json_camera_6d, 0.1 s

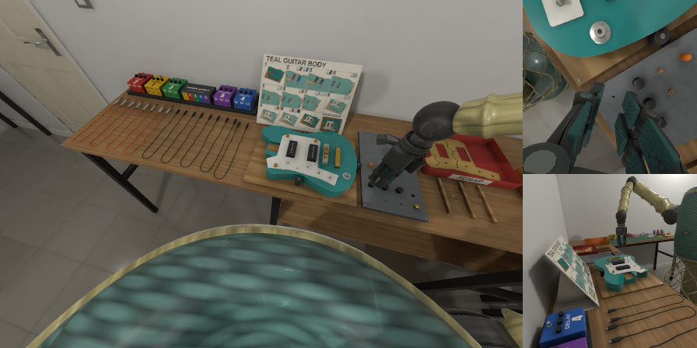R 393 13 610, -1 57 82, 89 -37 27, 26. Base. Head 7 55. Camera 637, 0 -57 -82
{"arm": {"position": [0.393, 0.013, 0.610], "rotation": [-0.454, -0.736, 0.503, 0.891, -0.366, 0.269], "gripper": 0.026}, "base": [0.000, 0.000, 0.000], "head": [0.119, 0.960]}

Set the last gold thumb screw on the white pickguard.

{"arm": {"position": [0.448, 0.026, 0.601], "rotation": [-0.701, -0.580, 0.415, 0.713, -0.573, 0.403], "gripper": 0.029}, "base": [0.000, 0.000, 0.000], "head": [0.119, 0.959]}
